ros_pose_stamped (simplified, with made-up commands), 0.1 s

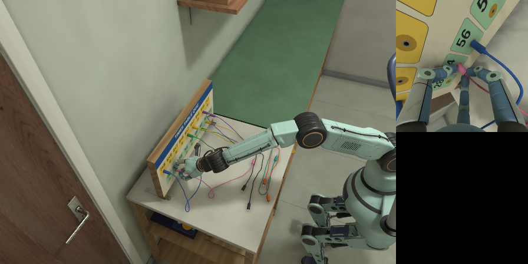R 734 314 95, 74 -1 -67, -67 0 -74, 16, tips 0 -19 147, 10 12 145, -6 11 144. Base. Camera 260 963 1198, 33 -59 -73, -90 -43 -6
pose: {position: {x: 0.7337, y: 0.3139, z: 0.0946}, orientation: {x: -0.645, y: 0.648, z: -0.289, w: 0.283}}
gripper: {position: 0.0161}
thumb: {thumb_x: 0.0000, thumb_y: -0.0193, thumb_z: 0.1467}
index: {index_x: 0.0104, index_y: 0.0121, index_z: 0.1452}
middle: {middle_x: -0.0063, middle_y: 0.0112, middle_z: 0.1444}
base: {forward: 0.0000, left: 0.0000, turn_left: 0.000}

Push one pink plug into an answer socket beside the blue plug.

pose: {position: {x: 0.7478, y: 0.3128, z: 0.0928}, orientation: {x: -0.643, y: 0.646, z: -0.292, w: 0.289}}
gripper: {position: 0.0011}
thumb: {thumb_x: 0.0000, thumb_y: -0.0205, thumb_z: 0.1470}
index: {index_x: -0.0016, index_y: 0.0003, index_z: 0.1388}
middle: {middle_x: 0.0021, middle_y: 0.0003, middle_z: 0.1394}
